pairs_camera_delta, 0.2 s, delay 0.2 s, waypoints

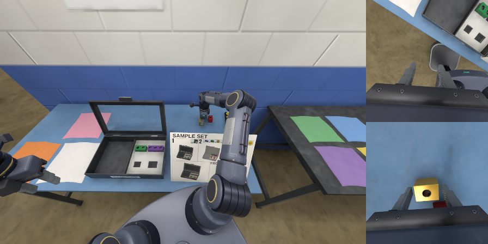R 145 -14 953, 0 66 75, 4 -75 66, 66. L -434 195 381, 0 66 75, 91 -32 27, 50. Base. Head -24 49. Camera 748, 0 -66 -75

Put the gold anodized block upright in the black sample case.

R: position x=+0 y=+1 z=+0 grip=-40 | L: position x=-1 y=+0 z=+0 | base forward=+0 left=-1 turn_left=+0.1
